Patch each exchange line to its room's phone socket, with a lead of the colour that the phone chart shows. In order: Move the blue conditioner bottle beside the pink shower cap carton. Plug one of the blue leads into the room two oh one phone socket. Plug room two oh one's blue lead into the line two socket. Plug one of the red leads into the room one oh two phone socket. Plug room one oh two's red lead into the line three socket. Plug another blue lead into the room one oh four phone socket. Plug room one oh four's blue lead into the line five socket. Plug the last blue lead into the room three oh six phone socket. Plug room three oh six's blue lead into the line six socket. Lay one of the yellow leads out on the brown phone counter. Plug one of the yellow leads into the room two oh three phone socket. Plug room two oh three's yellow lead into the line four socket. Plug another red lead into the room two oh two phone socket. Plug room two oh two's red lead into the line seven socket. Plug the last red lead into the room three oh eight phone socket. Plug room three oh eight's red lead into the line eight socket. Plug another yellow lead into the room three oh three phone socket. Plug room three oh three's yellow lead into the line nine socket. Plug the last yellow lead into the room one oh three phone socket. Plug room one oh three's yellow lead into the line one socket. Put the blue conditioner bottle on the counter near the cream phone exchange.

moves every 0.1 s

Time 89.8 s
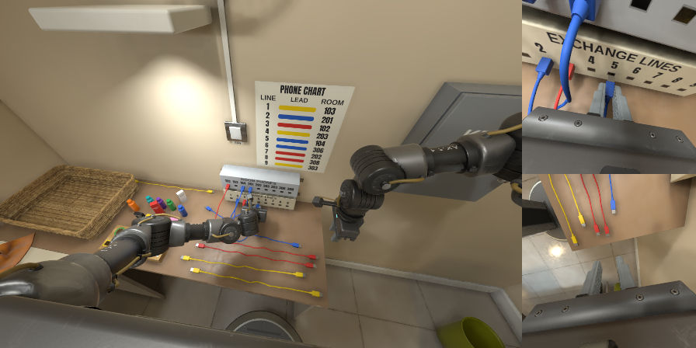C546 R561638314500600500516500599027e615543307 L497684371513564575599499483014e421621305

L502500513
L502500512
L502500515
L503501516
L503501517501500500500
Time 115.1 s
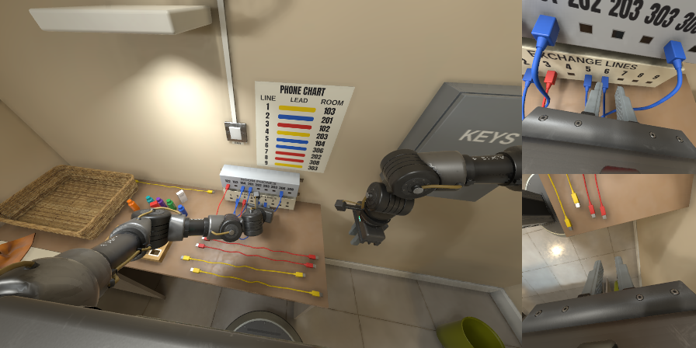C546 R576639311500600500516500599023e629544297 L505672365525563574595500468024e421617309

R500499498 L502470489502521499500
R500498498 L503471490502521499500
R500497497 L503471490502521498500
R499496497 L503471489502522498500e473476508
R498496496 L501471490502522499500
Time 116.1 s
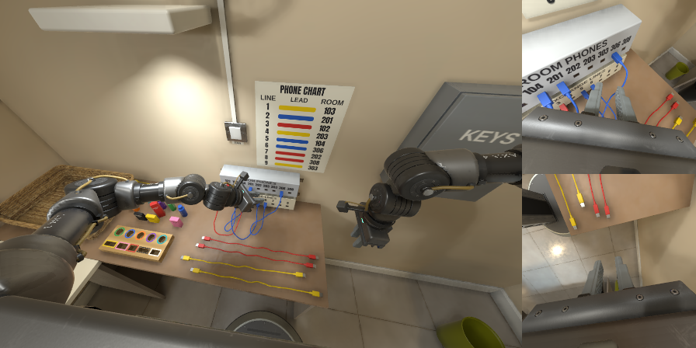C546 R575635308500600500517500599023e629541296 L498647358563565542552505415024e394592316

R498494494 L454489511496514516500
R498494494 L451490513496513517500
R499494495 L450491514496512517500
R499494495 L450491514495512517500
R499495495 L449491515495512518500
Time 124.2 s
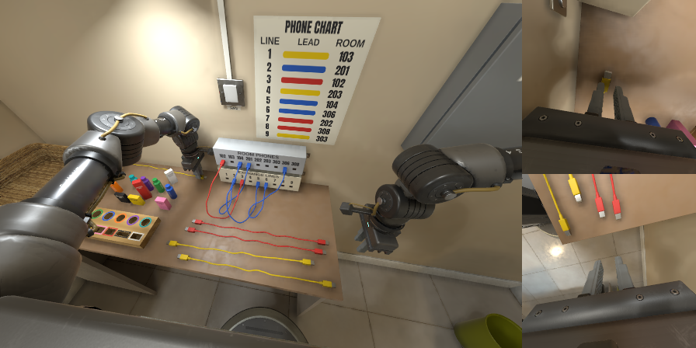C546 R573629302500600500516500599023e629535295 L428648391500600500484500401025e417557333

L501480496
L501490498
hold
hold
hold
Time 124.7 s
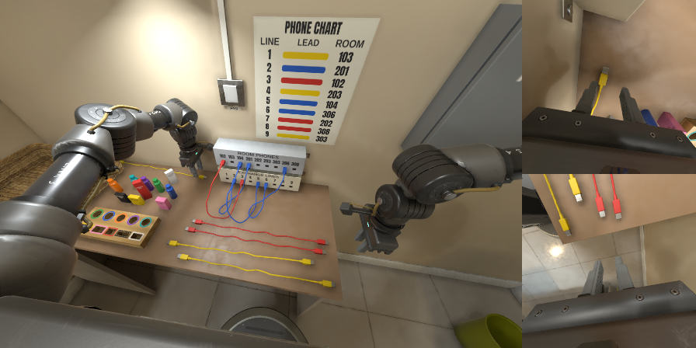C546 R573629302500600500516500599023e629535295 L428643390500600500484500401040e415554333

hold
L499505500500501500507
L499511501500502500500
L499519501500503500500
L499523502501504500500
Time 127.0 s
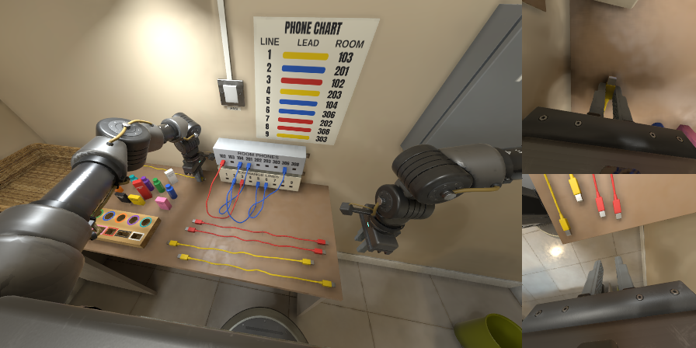C546 R573629302500600500516500599023e628535296 L427655391500600500479500402014e418562334

R500487499e499487501 L500487500e500485500
R500480499e499480501 L500480500e501479500
R500475499e500476500 L500475499e500476500
R500469500e500471499 L500469499e498471500
R500469500e500471499 L500469500e498471500
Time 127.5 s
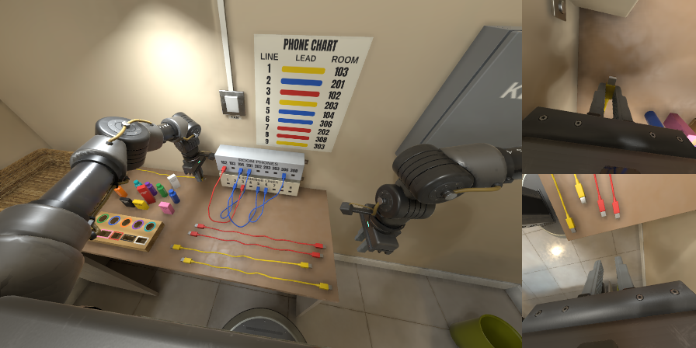C546 R573628302500600500516500599023e628533296 L427655391500600500479500402014e418560334

R500473500e499473500 L499472500e499473500
R500475499e499475500 L500475500e500475500
R500477500e499477500 L500476500e500476500
R500477500e500478500 L500477500e500477500
R500477500e500477501 L500477500e500477500
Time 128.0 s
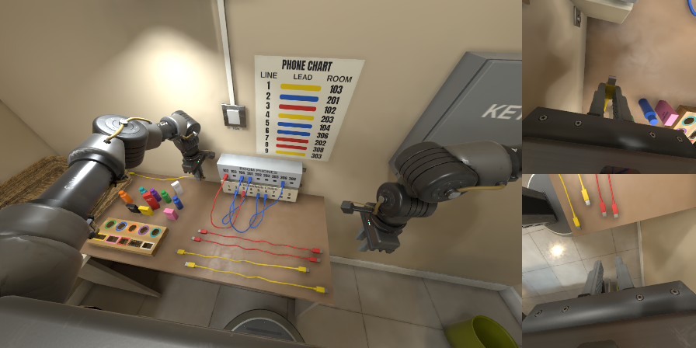C546 R573627302500600500516500599023e629534295 L427653391500600500479500402014e418560334

R500476500e499476501 L500477500e501477500
R500475499e499475501 L500475500e500475500
R500476499e500476500 L500476499e500476500
R500478500e500478501 L500478500e501477500
R500485500e499483502 L500484500e503482500
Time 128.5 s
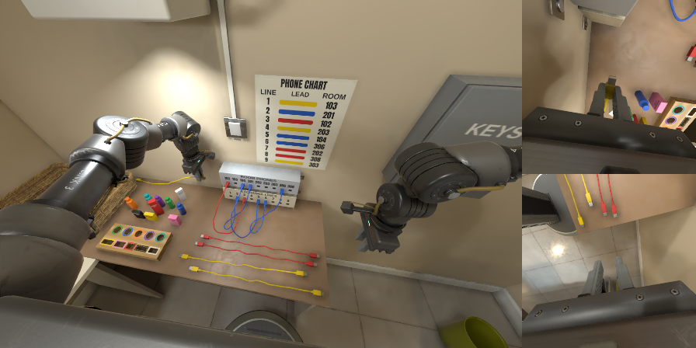C546 R573627302500600500516500599023e629533295 L427654391500600500479500402014e418560334

R500492500e498491502 L500491500
hold
hold
hold
hold
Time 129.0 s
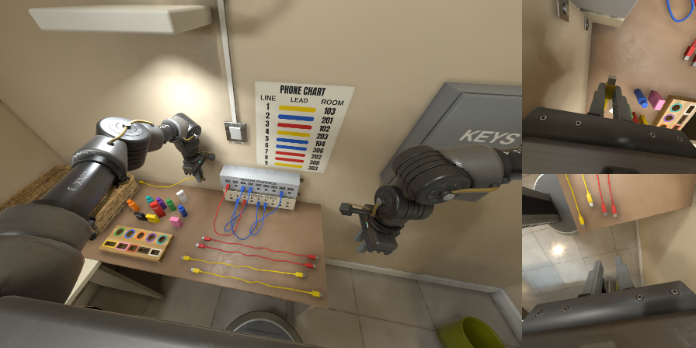C546 R573629302500600500516500599023e628535296 L427656391500600500479500402014e418562334

L501499499
L506501495500498500500
L514500490500495500500
L522489486500495500500
L527474484499497500500
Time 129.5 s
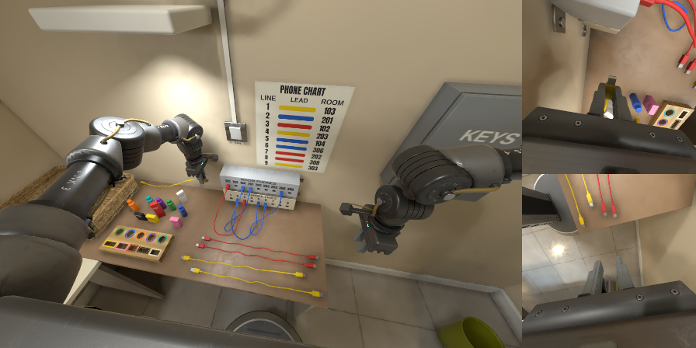C546 R573629302500600500516500599023e628535296 L432655388500600501484501401014e415560333

L529462484
R501499499 L529458485
L532458486500501499500e502467499
L536464486e510469501
L542472485500501500500e519470502
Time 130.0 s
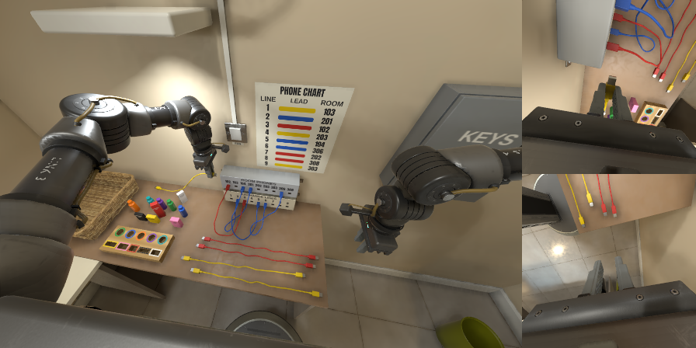C546 R573630302500600500516500599023e628536296 L446638381500600500484500401014e414547333

L546481484499501500500e525481503
L549486485e527487503
L551491484
L551497483e533495503
L550499482e535494502
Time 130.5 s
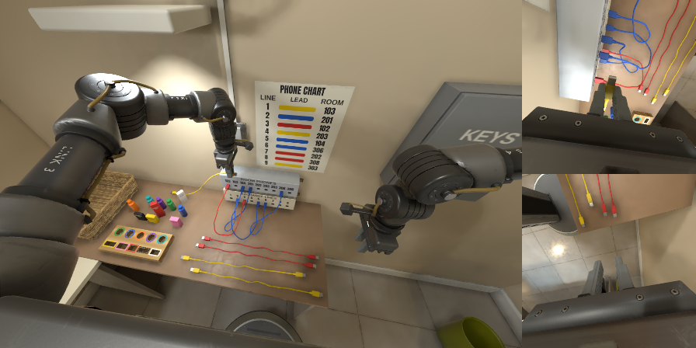C546 R573629302500600500516500599023e628535296 L472629373500600500483500401014e428540335

L548504478500499500500e532497501
L545509474500498500500
L541516469500498500500
L536519467500498500500
L532524465500497500500
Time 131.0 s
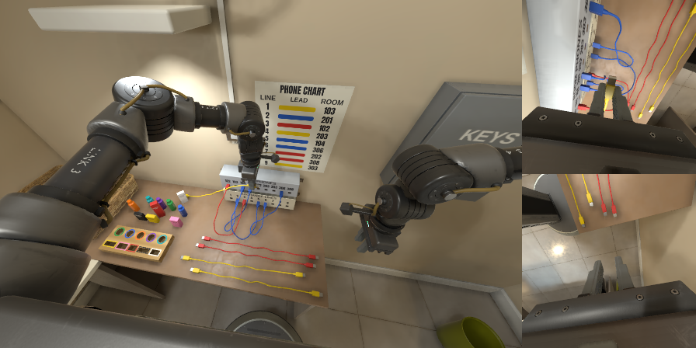C546 R573629302500600500516500599023e628535296 L494635360500600500486500401014e442543336

L530524466500496499500
L531526464500497499500
L531526465500497500500
L531529467500497500500
L531532470500497500500
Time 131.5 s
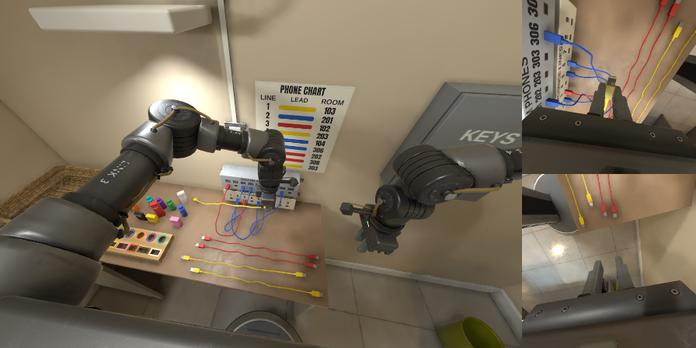C546 R573629302500600500516500599023e629535296 L509648343500600500491500400014e454554335

L530535475500498500500e531526491
L529537479500498500500
L528541483500498500500
L528544486
L527545488500499500500
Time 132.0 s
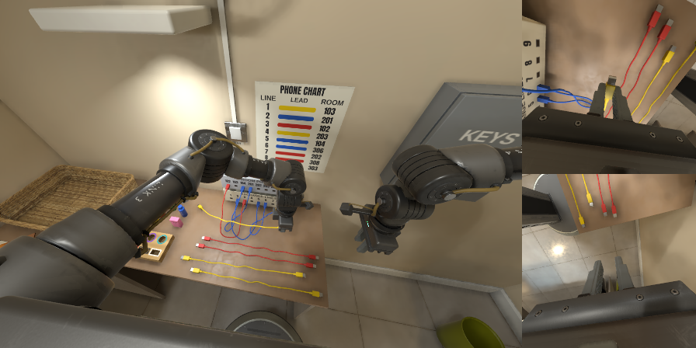C546 R573629302500600500516500599023e628535296 L522665333500600500495500400014e471569329

L526543488501498499500
L522541490
L518538493e521536477
L509531497
L503524498
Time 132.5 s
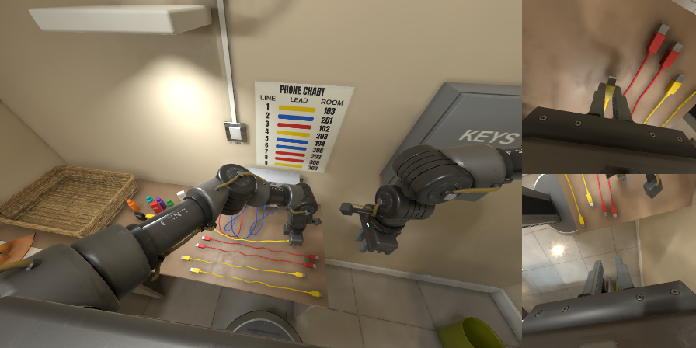C546 R573629302500600500516500599023e628535296 L534687328500600500497500400014e483586318

L500516500500500500500
L499510500
L500505500
L500501500500500500510
L500500500500500500508
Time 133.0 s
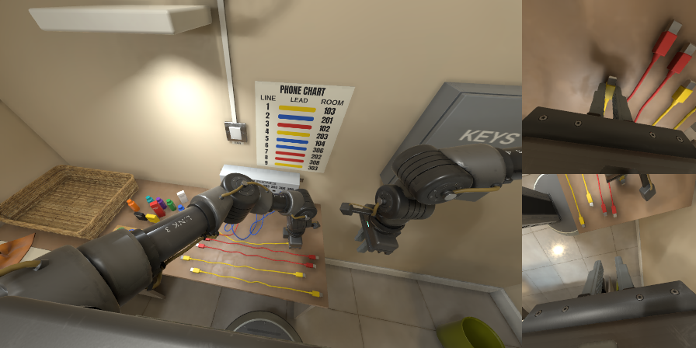C546 R573629302500600500516500599023e628535296 L534692328500600500497500400014e484589315

hold
hold
L500498500
L500493500
L500486500
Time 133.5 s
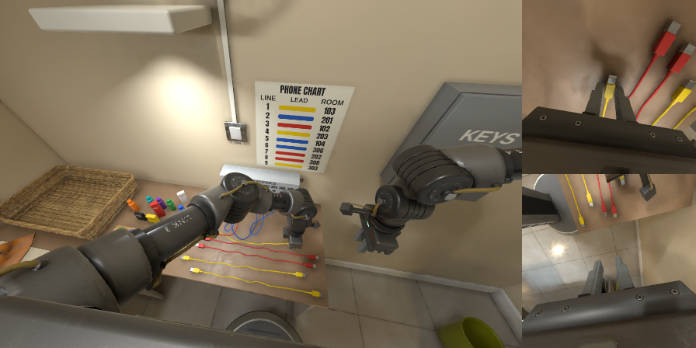C546 R573629302500600500516500599023e628535296 L534691328500600500497500400022e484589316

L500475500
L499466500
L499460500
L499461499
L499469500
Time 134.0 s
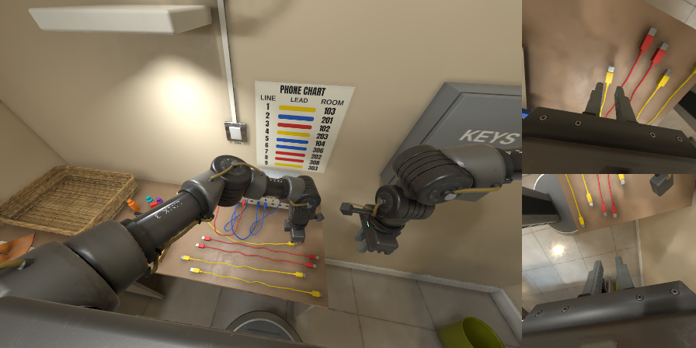C546 R573629302500600500516500599023e628535296 L534675328500600500497500400022e480579322

L500479500
L500490500
hold
hold
R498502502 L492499502500501500500
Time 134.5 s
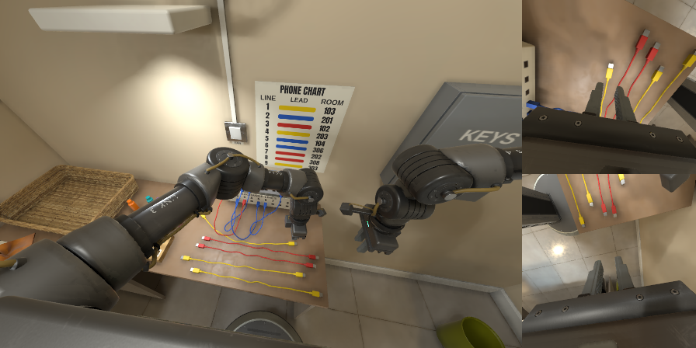C546 R573629302500600500516500599023e628535296 L534670328500600500497500400022e479576323

R495504504500499500500 L482498504501503501500
R490508507 L466496510501506502500
R486511510500498499500 L453495513501508503500
R481515514500498499500 L445494515501509503500
R478517517500497500500 L443493515501510503500
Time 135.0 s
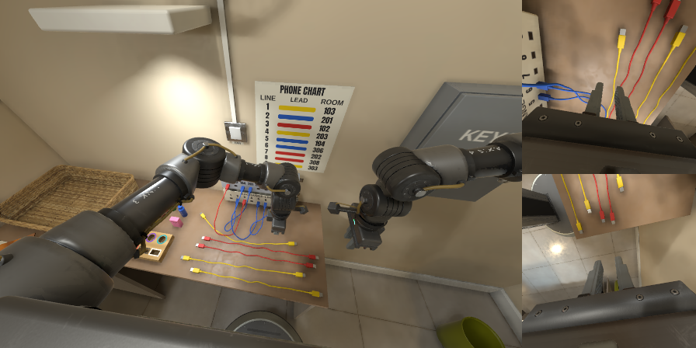C546 R567634307501600500514500599023e623539301 L514667334496600502485502401022e464573330

R477519518500497500500 L442493516501510503500
R477520518501496500500 L442493516501510504500
R477520518501497500500 L443493515501510504500
R477519518500497500500 L443493515501510504500e457484506
R477520519500497500500 L442493516501510504500
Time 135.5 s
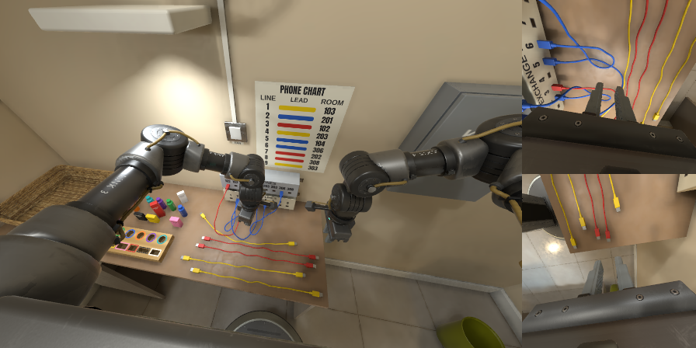C546 R556644316501600499508501600023e610547310 L485664341491599505468502405022e441567335

R476520519501497500500 L442493516501510504500
R477521518501497500500 L442493516501510503500
R478521517500497500500e475514510 L443493515501510503500e470493498
R481524516500497500500e477516509 L443493516502510504500e457486494
R483527514501497501500e478519507 L444493516502510503500
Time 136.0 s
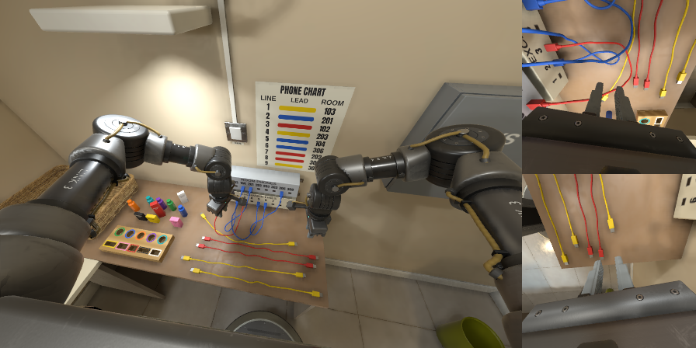C546 R545656325501600500503500600023e598555316 L456661349486599510451502413022e419560334

R487530511 L443494516501510503500
R489531508501499500500 L445495516501510503500
R493533505500499500500 L448506517501509503500
R496534504 L453519519501508503500
R499530502 L468536517501505503500
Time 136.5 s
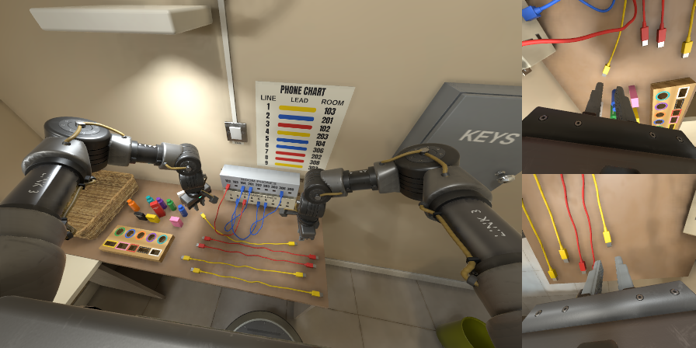C546 R541672328500600500501500600023e591567317 L431664358483598513438500421022e399558328

R500525501 L484544515501503502500e506525500
R501517500 L497539510
R501512500 L501527506
L502513502
R500501499
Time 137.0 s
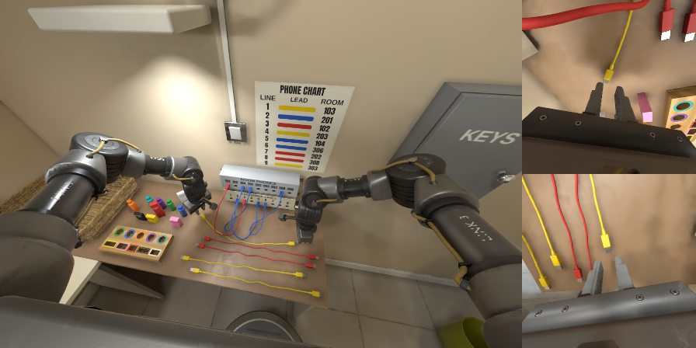C546 R541678328500600500501500600023e589573316 L428678361482597514437500422022e402568328

hold
hold
R500500500
R500503500 L500502500500501500500
R500508500 L500507500500503500500
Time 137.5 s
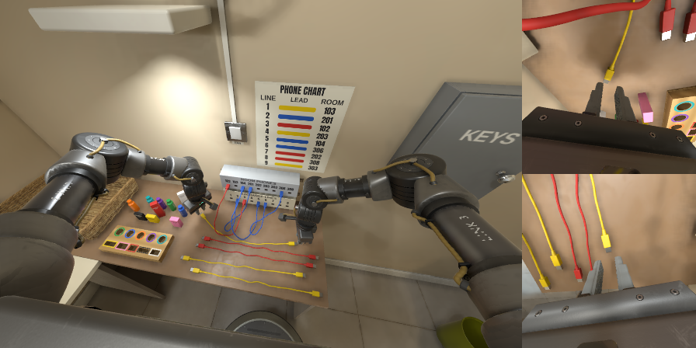C546 R541679328500600500501500600023e589574316 L428679361482597514436500423022e402569328

R499517500 L500515500500506500500
R499525500 L502523501500509499500
R499527500e491517498 L502526501500509499500e500522494
R500523500 L501524501e500523494
R500515501 L500517500501502500500
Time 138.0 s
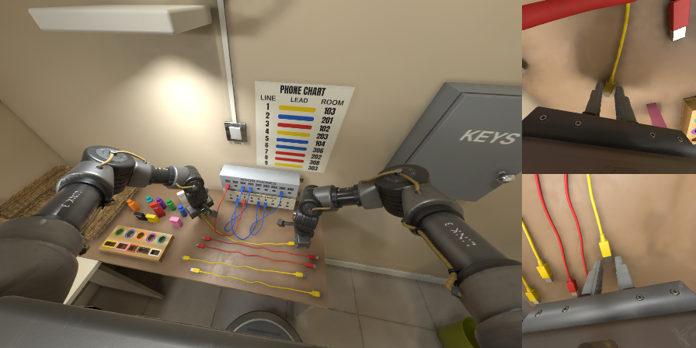C546 R541690328500600500501500600023e586581315 L429690362485598516428500430022e403577327

R500511500 L500511499
R500506500 L501506499
hold
L500501500
hold
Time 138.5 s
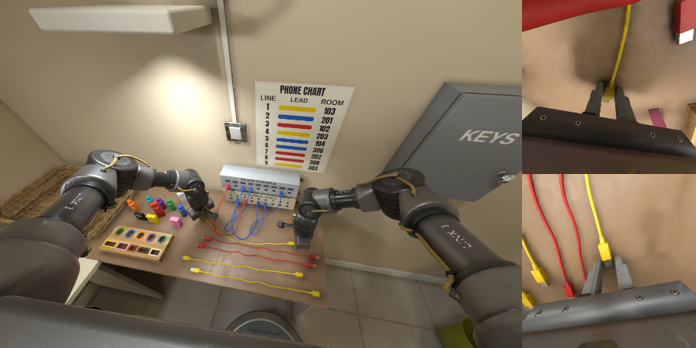C546 R540693328500600500501500600023e585583314 L429692362485597517428501431022e404580326

R500500500500500500478 L499500500500500500478
hold
hold
hold
hold
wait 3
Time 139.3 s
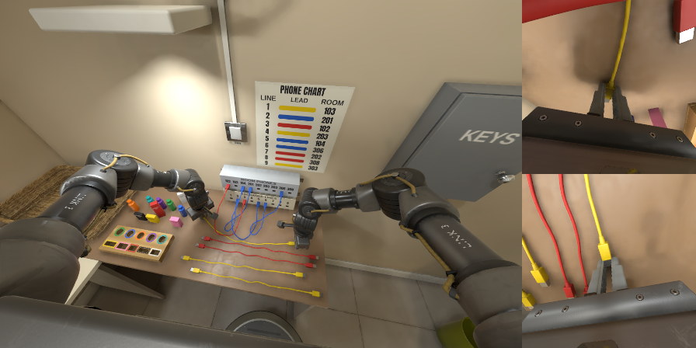C546 R540693328500600500501500600011e585583314 L429692362485597517428501431014e404580326

R499492495 L500493496
R498483490 L499485491
R497469483 L498472483
R495458475 L496462476
R492453469e506471506 L496459467499502500500
